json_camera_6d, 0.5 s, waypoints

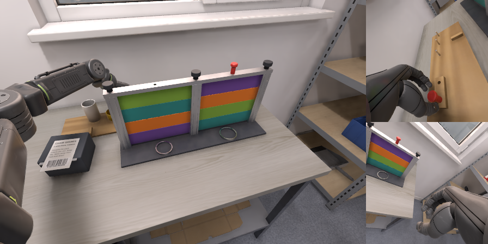R 374 0 263, 0 75 66, 19 -65 74, 21, tips 13 22 104, 20 56 105, 6 57 106, -8 34 55, -18 33 50. L -228 -76 748, 0 75 66, -69 48 -55, 31, tips 13 -17 105, 20 -61 106, 6 -61 105, -8 -34 56, -18 -33 50. Base. Head 20 41. Camera 498, 0 -75 -66
{"right": {"position": [0.374, 0.000, 0.263], "rotation": [-0.982, -0.126, 0.142, 0.190, -0.650, 0.736], "gripper": 0.021, "thumb": [0.013, 0.022, 0.104], "index": [0.020, 0.056, 0.105], "middle": [0.006, 0.057, 0.106], "ring": [-0.008, 0.034, 0.055], "little": [-0.018, 0.033, 0.050]}, "left": {"position": [-0.228, -0.076, 0.748], "rotation": [0.726, 0.456, -0.515, -0.688, 0.480, -0.545], "gripper": 0.031, "thumb": [0.013, -0.017, 0.105], "index": [0.020, -0.061, 0.106], "middle": [0.006, -0.061, 0.105], "ring": [-0.008, -0.034, 0.056], "little": [-0.018, -0.033, 0.050]}, "base": [0.000, 0.000, 0.000], "head": [0.343, 0.722]}

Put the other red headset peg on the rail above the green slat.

{"right": {"position": [0.374, 0.000, 0.263], "rotation": [-0.982, -0.127, 0.141, 0.190, -0.651, 0.735], "gripper": 0.022, "thumb": [0.013, 0.022, 0.104], "index": [0.020, 0.056, 0.105], "middle": [0.006, 0.057, 0.106], "ring": [-0.008, 0.034, 0.055], "little": [-0.018, 0.033, 0.050]}, "left": {"position": [-0.227, -0.074, 0.751], "rotation": [0.726, 0.457, -0.514, -0.688, 0.481, -0.544], "gripper": 0.020, "thumb": [0.013, -0.023, 0.105], "index": [0.020, -0.054, 0.106], "middle": [0.006, -0.055, 0.105], "ring": [-0.008, -0.034, 0.056], "little": [-0.018, -0.033, 0.050]}, "base": [0.000, 0.000, 0.000], "head": [0.342, 0.722]}
